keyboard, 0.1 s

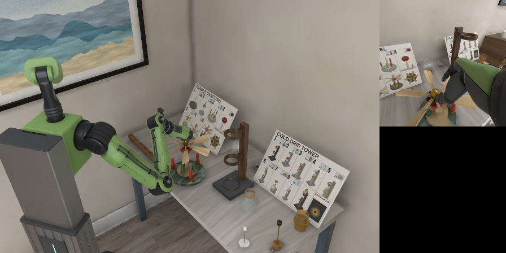R -72 1042 1473, 8 85 52, 99 0 -15, 25, tips 15 19 125, 15 74 125, 6 43 74, -10 40 66. Base. Camera 2052, -2 55 83, 100 4 0

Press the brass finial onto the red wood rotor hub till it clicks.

> r7
